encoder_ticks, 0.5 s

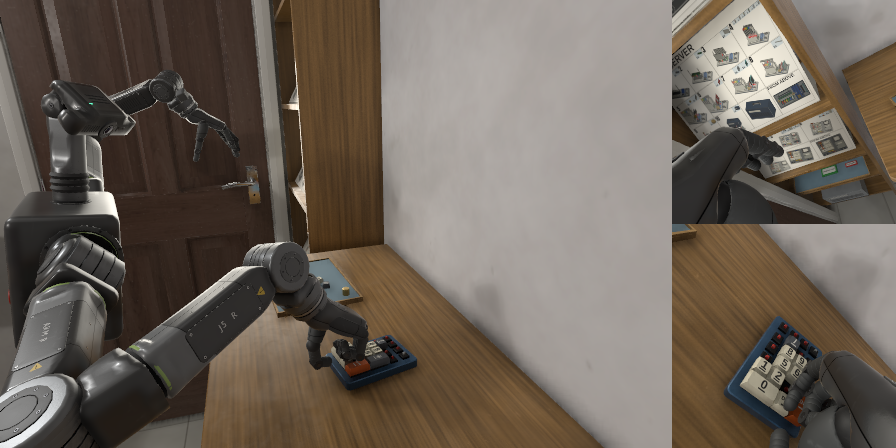R joints 141 103 -120 124 75 -75 26, 389 -441 31, -7 0 -100, 100 -5 -7, 8, tips 18 30 107, 18 64 107, 7 43 72, -10 42 62, -22 40 57. L joints 5 128 43 109 115 -77 42, 405 273 311, 0 0 -100, -100 0 0, 96, tips 15 12 123, 21 -106 124, 4 -106 125, -13 -107 122, -28 -104 102. Torso joints 190. Base. Camera 118 -959 451, 46 84 -29, 87 -49 -5
3652,3216,685,3454,2897,1200,2348,8,18,30,107,18,64,107,7,43,72,-10,42,62,-22,40,57,2109,3500,2535,3293,3359,1166,2528,96,15,12,123,21,-106,124,4,-106,125,-13,-107,122,-28,-104,102,190,0,0,2048

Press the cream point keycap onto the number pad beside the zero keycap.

3652,3222,666,3455,2885,1214,2349,9,18,30,107,17,65,109,7,43,73,-10,40,65,-21,40,58,2109,3501,2536,3292,3360,1166,2528,96,15,12,123,21,-106,124,4,-106,125,-13,-107,122,-28,-104,102,189,0,0,2048
